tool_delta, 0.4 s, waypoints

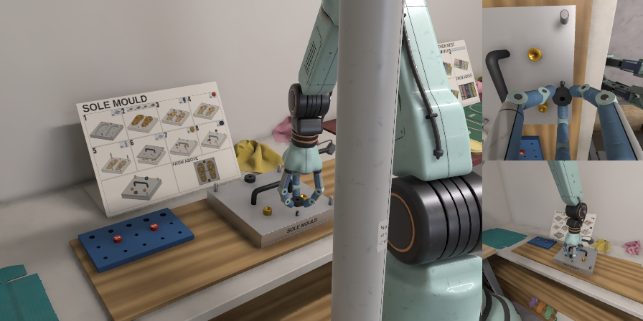R 154 559 942, 0 100 1, 6 1 -100, 26, tips 0 -21 146, 18 10 146, -19 11 146. Base. Camera 657, 1 44 90, 100 -3 0

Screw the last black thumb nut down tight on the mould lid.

R500500496500500499485t499508497i492495496m513492493 B500500500
